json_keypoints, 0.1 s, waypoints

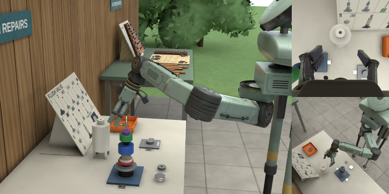R 770 -7 178, 44 0 -90, 0 -100 0, 99. Base. Camera 496 1372 691, 11 -95 -29, -99 -12 2
{"arm": {"points": [718.2, -7.0, 285.7, 770.3, 52.6, 177.8, 770.7, -66.0, 177.6]}, "base": [0.0, 0.0, 0.000]}

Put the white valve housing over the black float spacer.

{"arm": {"points": [727.1, -5.8, 283.2, 780.2, 53.7, 175.7, 780.7, -64.8, 175.7]}, "base": [0.3, 0.6, 0.000]}
